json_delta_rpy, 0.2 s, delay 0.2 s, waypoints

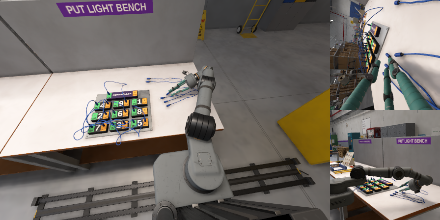R 632 21 50, -16 89 -43, 88 -7 -46, 29. Base. Head -8 55. Camera 11 159 713, 57 -8 -82, -14 -99 0

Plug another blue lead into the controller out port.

{"arm": {"position": {"x": 0.2, "y": 16.1, "z": -6.0}, "rotation": {"roll": 0.7, "pitch": -0.4, "yaw": 0.1}, "grip": 0.22}, "base": {"forward": 0.0, "left": 0.5, "turn_left": 0.0}, "head": {"pan": -0.2, "tilt": 0.0}}
